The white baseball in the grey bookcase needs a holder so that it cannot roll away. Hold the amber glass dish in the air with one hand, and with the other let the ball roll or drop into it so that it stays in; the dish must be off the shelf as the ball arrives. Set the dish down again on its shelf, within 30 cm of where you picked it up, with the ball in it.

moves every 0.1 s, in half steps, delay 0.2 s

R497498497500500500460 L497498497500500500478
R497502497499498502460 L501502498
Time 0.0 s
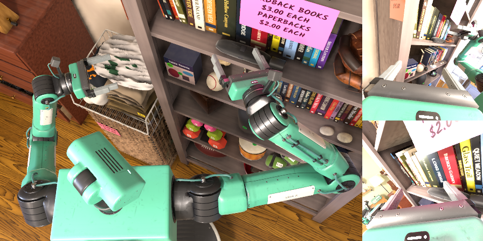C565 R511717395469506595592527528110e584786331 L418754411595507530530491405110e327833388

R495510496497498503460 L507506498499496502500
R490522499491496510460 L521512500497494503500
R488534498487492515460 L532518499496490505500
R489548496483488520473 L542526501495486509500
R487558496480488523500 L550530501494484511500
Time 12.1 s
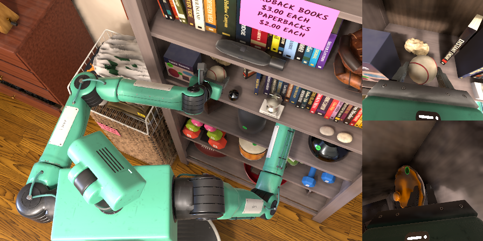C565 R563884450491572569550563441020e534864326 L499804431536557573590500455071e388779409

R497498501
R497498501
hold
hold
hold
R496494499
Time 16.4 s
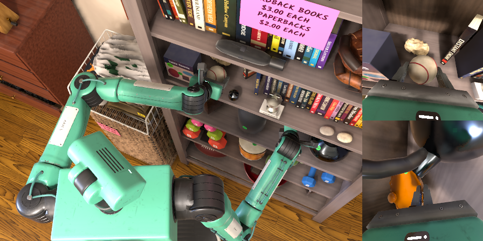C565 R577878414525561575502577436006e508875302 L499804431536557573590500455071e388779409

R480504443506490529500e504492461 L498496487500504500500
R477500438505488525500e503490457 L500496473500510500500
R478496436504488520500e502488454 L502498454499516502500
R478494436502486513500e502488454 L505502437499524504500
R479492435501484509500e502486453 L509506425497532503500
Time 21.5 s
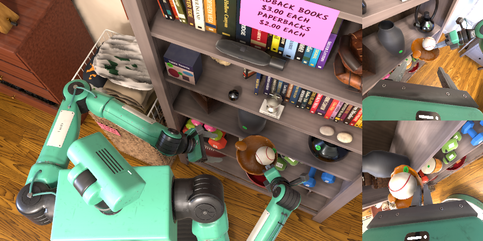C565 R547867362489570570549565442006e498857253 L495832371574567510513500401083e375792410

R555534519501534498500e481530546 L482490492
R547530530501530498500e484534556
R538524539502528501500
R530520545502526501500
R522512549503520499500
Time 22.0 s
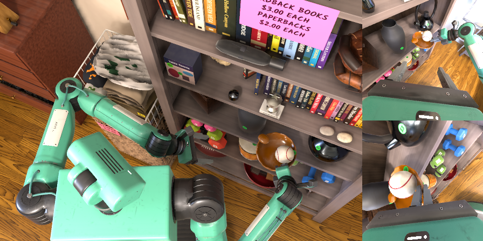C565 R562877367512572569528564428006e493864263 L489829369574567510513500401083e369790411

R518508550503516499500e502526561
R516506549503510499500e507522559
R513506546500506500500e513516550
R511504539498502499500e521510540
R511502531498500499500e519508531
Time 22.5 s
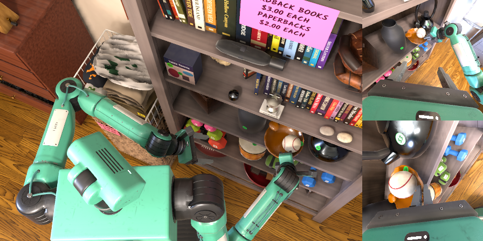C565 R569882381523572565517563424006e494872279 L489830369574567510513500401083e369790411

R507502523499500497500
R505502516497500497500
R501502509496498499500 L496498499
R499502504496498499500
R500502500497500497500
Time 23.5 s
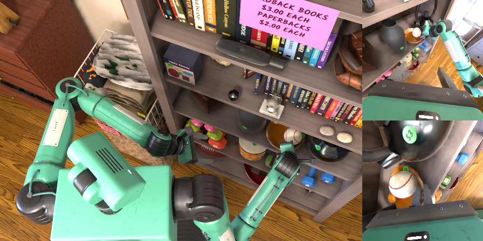C565 R572885388525577559518556419006e500874289 L489830369574567510513500401083e369790411

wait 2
R497496497
R497498497
hold
R498498499
R498500499500500500510
hold
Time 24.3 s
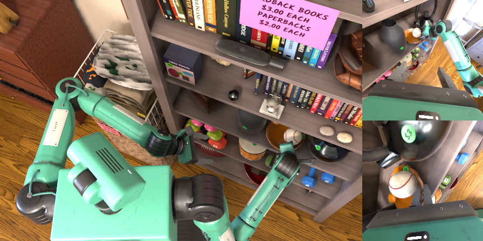C565 R572886388525577559518556419006e500874289 L489830369574567510513500401083e369790411

hold
R499500497500500500500
hold
R499496496
R499490491502500501500
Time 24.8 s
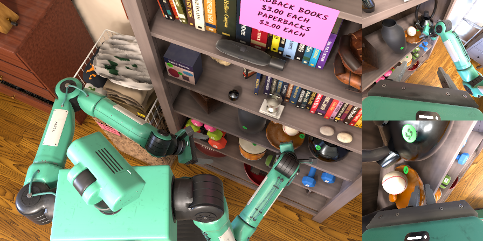C565 R572886389525577558518556419016e500874289 L489830369574567510513500401083e369790411

R498478487506500500500
R495470482508500500500e491498489
R492464472510496501500e492496479 L497498497
R487460462511492504500e496490461
R483458448513484504500e495480442
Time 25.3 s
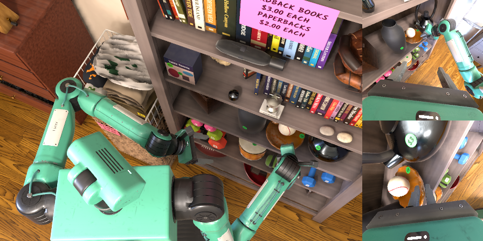C565 R572881385525575562518559422016e499873286 L489830369574567510513500401083e369790411

R477460438515478505500e494474431
R475466433515478505500e491470428
R477470440511478504500e493472437
R482478457508482502500e497478457
R488486473505490504500
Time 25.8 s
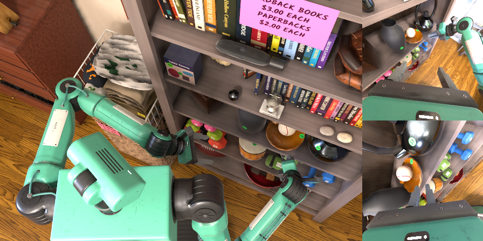C565 R566871370510567574528569433016e497867270 L489830369574567510513500401083e369790411

R494494486503496503500
R497498495
hold
hold
hold
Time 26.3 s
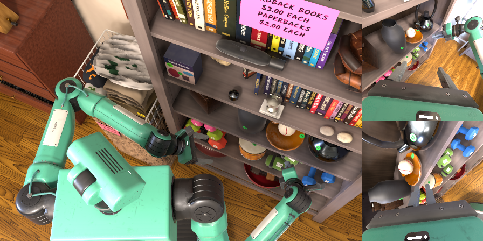C565 R564869365504564577531572438016e496864264 L489830369574567510513500401083e369790411

hold
hold
hold
hold
hold
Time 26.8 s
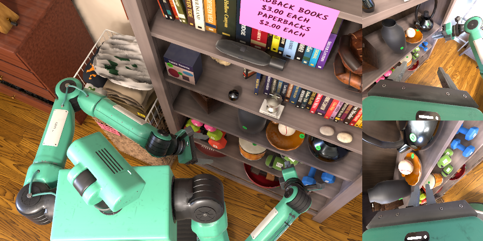C565 R564869365504564576531572438016e496864264 L489830369574567510513500401083e369790411

hold
hold
hold
hold
hold
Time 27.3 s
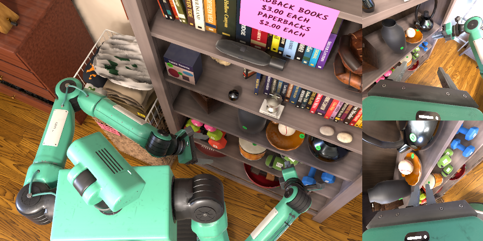C565 R564869365504564576531572438016e496864264 L489830369574567510513500401083e369790411

done
